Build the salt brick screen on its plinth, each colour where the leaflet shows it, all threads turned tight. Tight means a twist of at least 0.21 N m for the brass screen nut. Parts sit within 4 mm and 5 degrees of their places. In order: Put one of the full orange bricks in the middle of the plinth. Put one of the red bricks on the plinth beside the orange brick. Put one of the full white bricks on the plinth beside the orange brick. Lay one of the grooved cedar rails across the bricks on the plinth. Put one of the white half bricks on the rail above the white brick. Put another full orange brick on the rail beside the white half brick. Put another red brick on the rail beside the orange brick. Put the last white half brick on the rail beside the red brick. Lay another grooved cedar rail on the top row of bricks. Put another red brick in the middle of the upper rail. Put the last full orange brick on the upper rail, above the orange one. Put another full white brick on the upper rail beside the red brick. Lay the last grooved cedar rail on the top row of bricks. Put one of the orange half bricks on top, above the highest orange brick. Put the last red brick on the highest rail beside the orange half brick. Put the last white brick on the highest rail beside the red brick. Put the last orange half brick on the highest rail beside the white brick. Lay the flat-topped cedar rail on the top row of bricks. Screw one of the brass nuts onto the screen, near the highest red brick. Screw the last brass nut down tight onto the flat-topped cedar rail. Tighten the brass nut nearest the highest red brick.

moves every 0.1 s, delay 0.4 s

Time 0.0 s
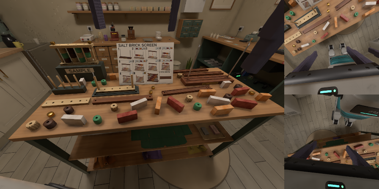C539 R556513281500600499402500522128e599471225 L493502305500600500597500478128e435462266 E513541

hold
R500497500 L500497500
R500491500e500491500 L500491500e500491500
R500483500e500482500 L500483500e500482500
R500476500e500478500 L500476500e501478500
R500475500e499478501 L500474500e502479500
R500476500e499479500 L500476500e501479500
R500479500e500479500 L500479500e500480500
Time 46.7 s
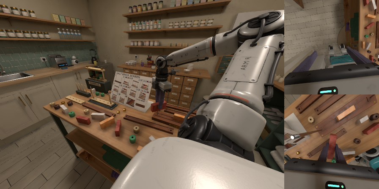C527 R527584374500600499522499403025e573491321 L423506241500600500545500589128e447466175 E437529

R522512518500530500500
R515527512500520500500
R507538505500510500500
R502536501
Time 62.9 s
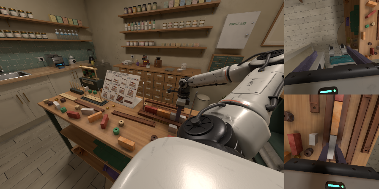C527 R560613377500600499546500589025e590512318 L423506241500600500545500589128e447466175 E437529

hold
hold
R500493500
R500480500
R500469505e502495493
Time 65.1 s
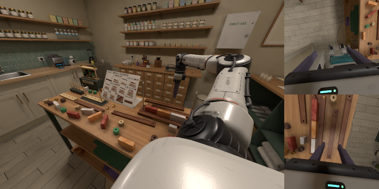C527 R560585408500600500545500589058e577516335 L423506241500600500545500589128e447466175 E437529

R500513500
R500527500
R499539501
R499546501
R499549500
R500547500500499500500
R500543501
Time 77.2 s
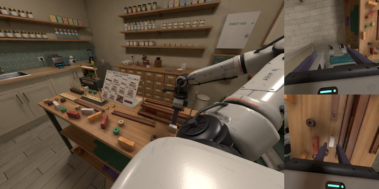C527 R547605359500600500545500589041e589500309 L423506241500600500545500589128e447466175 E437529

R500520500
R500510500
hold
R500500499
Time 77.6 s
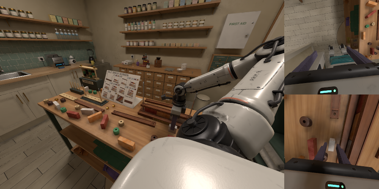C527 R547618359500600499545501589041e587504316 L423506241500600500545500589128e447466175 E437529

R500500499500500500460
hold
hold
hold
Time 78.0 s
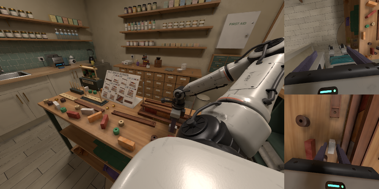C527 R547621359500600500545501589041e587505318 L423506241500600500545500589128e447466175 E437529

hold
hold
hold
hold
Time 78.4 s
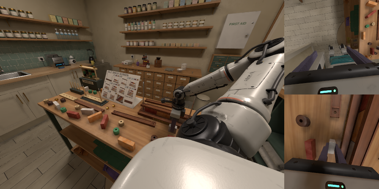C527 R547621359500600499545501589025e587505317 L423506241500600500545500589128e447466175 E437529

R500488501
R500474501
R500461500500501500500e507490479
R501455499500503500500e506490477
R503463502500513500500e502489482
R505476504499523500500
R505487506499529500500
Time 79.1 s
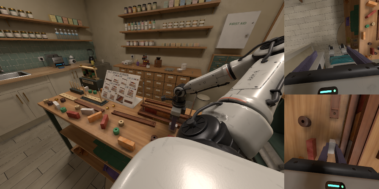C527 R547611359500600500545500589025e589502312 L423506241500600500545500589128e447466175 E437529

R506493505500531500500
R506494505501531500500
R506494505500530500500
R506494506500530500500
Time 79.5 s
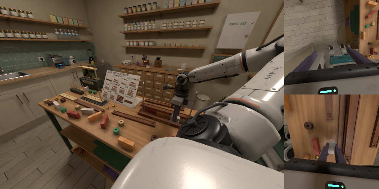C527 R549599360500600499570501572025e588497307 L423506241500600500545500589128e447466175 E437529

R507494506500531499500
R507493505500531499500e494492499
R506493505500530500500e494493499
R506494504500530500500e492491499
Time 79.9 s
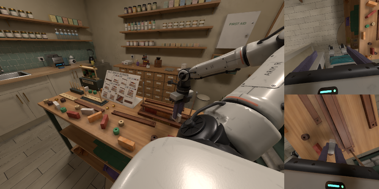C527 R551597362500600499592501538025e585493306 L423506241500600500545500589128e447466175 E437529

R506494505501531500500
R506494505501531500500
R506494505500530500500
R506494505500530500500
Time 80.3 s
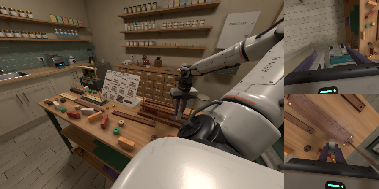C527 R554594365500600499600500492025e582489306 L423506241500600500545500589128e447466175 E437529

R506494505500531500500e491492502
R506493505500531500500e496496501
R507493505500531500500e499499500
R507494505500530499500e499500500
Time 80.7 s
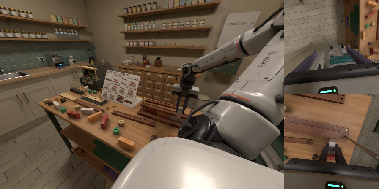C527 R556591367500600500585500448025e577484306 L423506241500600500545500589128e447466175 E437529

R506494505500530499500e499500501
R505494505500531500500e499500501
R506494505500531500500e499499501
R507494504500530500500e498499501
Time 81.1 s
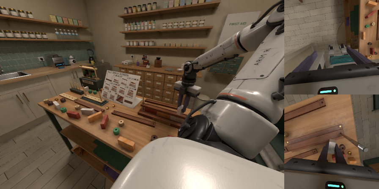C527 R559589369500600500552500415025e576484307 L423506241500600500545500589128e447467175 E437529

R507494505500530500500e498499501
R505494504500529500500e498499501
R505494504500526500500e497499501
R504495504500522500500e497498501
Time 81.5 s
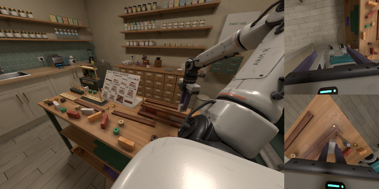C527 R562586371500600499509499400025e575483307 L423506241500600500545500589128e447466175 E437529

R504496503500518500500e498499501
R502498501500511500500e499499501
hold
hold
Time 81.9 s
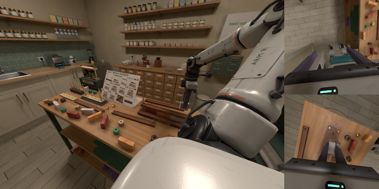C527 R564584373500600499468499405025e574483307 L423506241500600500545500589128e447466175 E437529

hold
R500509500
R500519500
R500525500
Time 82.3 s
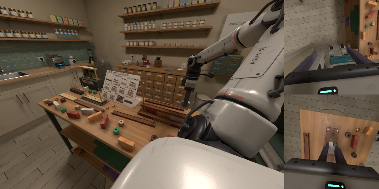C527 R565583374500600499455499411025e574483308 L423506241500600500545500589128e447466175 E437529

R500527500
R500522500
R500515500
R500510500
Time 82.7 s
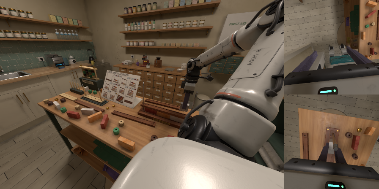C527 R565592374500600499455499411025e574484310 L423506241500600500545500589128e447466175 E437529

R500508499
R500504499
hold
hold
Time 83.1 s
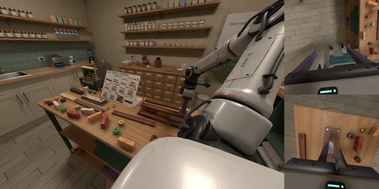C527 R565598374500600499455499411025e574487314 L423506241500600500545500589128e447466175 E437529

R500502500500501500523
hold
hold
hold
R500498500
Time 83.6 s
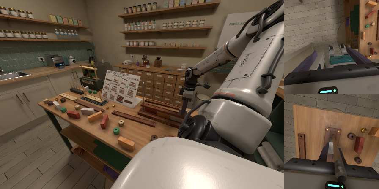C527 R565599374500600500455500411025e574487315 L423506241500600500545500589128e447466175 E437529

R499486499
R499473500500499500500e501493487
R500460499500498500500e501490482
R497453499500496500500e512498478
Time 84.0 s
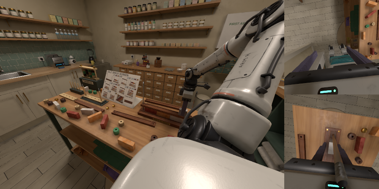C527 R565599374500600499454499411048e574487315 L423506241500600500545500589128e447466175 E437529

R492452498500487501500e526512479
R489458496500479501500e529521485
R486472495500473501500e528527494
R483487494499469501500e527534503
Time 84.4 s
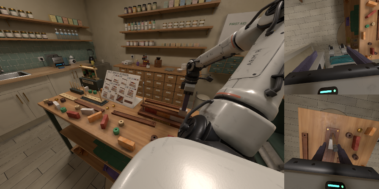C527 R564583374500600500457500410048e576484307 L423506241500600500545500589128e447466175 E437529

R482497494499467501500e524540509
R482501494500468501500e519540512
R482501494500468501500e511529512
R481501494500468501500e504516510
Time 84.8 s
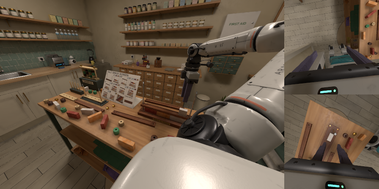C527 R558570371499600499495499400048e589495303 L423506241500600500545500589128e447466175 E437529

R481501494499468501500e500510510
R482501493499469500500e499509511
R483501493499469501500
R483501493499468501500
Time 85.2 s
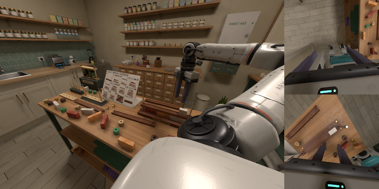C527 R550570369498600499543500410048e594508307 L423506241500600500545500589128e447466175 E437529

R482501493499468501500e496502509
R482501493499468501500
R483501493499469501500
R483501494499469500500
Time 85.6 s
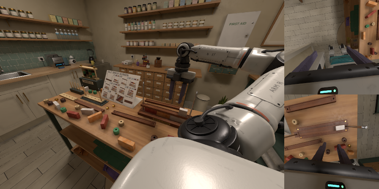C527 R543571366498600496580499440048e594511312 L423506241500600500545500589128e447466175 E437529

R483501494499468500500
R483501493499468500500
R483501493499469500500e492503513
R484501494498469500500e491498512
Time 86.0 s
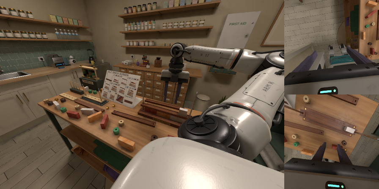C527 R535571363499600494599500484048e591513317 L423506241500600500545500589128e447466175 E437529

R483501494498468500500
R483501494499468500500e490499512
R483501494499468500500e490498511
R484501494499469500500e489495510
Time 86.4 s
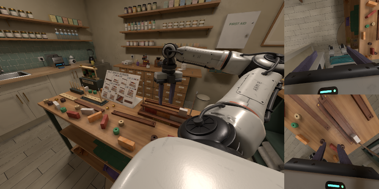C527 R528571360503600493595500532048e588514323 L423506241500600500545500589128e447466175 E437529

R483501494499469499500e489495510
R483501494500468499500e488500512
R483501494500468500500e488502512
R484501495499468500500e488496509
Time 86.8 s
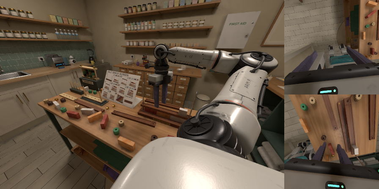C527 R520572357507600493565500576048e583514328 L423506241500600500545500589128e447466175 E437529

R483501495499469499500e486491508
R483501494500469499500e486495509
R482501494500468499500e486496509
R483501495500468500500e486497508
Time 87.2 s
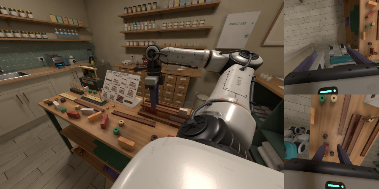C527 R512572354511599497521500598048e577513333 L423506241500600500545500589128e447466175 E437529

R483501495500469500500e487501509
R482500495500469499500e488494506
R482501495500468499500e487495506
R482501495500468500500e489502508
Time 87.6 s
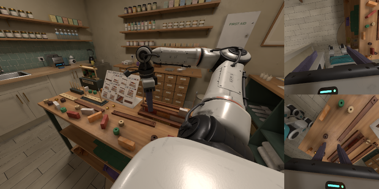C527 R506573352512599502479500598048e571510337 L423506241500600500545500589128e447466175 E437529

R482501495500468500500
R482501495501468500500
R481501495501469500500
R481500495501469500500
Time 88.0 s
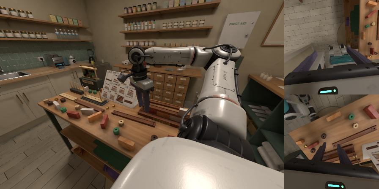C527 R498573350511599508436501577048e566510340 L423506241500600500545500589128e447466175 E437529

R481501495501468500500
R482501494501468500500
R481501494501468500500
R481500494501468500500
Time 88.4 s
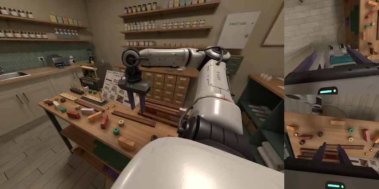C527 R490574348506599514408500538048e561510343 L423507241500600500545500589128e447466175 E437529

R481501494500469500500
R481501494500469500500
R481501494501468501500
R481500493501468501500
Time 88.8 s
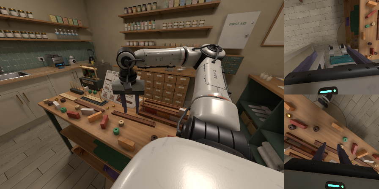C527 R481574345498599516401501484048e557508344 L423506241500600500545500589128e447466175 E437529

R482501493501470501500
R483501494501472501500
R485501495500475501500
R487500495500478501500
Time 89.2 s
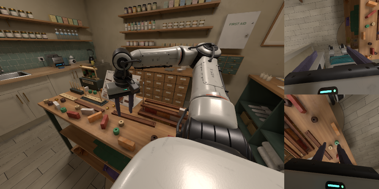C527 R474574342491598515416501445048e554508345 L423506241500600500545500589128e447466175 E437529

R488500495500480501500
R489500495500481500500
R493500497500488500500
hold
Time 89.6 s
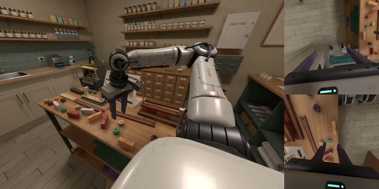C527 R467575340485598511443500418048e551507346 L423506241500600500545500589128e447466175 E437529

hold
R500500500
hold
hold
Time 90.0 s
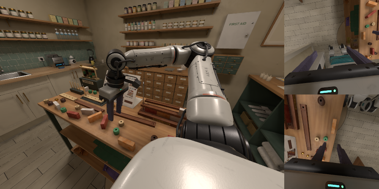C527 R464575339483598508459500409048e550507346 L423507241500600500545500589128e447466175 E437529

R500501500
hold
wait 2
B496500500
B484500500
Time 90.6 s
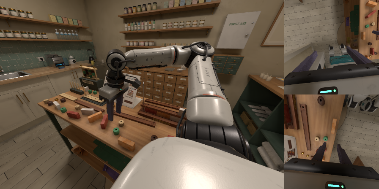C527 R464575339483598508459500409048e549507346 L423506241500600500545500589128e447466175 E437529

R501499499 B472500500
B468500500
B476500500
hold
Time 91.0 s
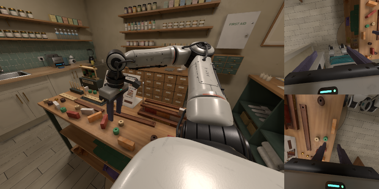C527 R464575338483598507459500409048e550507346 L423507241500600500545500589128e448466175 E437529

R497502502500500500500
hold
hold
hold
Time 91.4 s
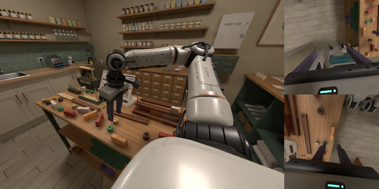C527 R464575339482598508459500409048e549507347 L423506241499600500545500589128e446467175 E437529

hold
hold
R500511500498500495500
R501522499496500491500
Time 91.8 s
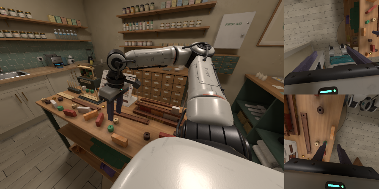C527 R464575338482598508459500409048e550507346 L423506241500600500545500589128e446466175 E437529

R501532499495500490500
R501539500495500491500
R502542500497500493500
R501540500498500496500
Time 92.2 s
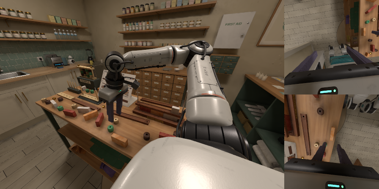C527 R464580338489599505459500409048e545505346 L423506241500600500545500589128e446466175 E437529

R500533500
R500524500500500500500
R500513500
R500504500
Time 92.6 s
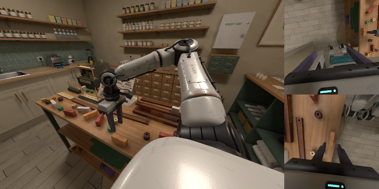C527 R465597338500600500458500409048e535505348 L423506241500600500545500589128e447466175 E437529

hold
hold
R500511500
R500523500
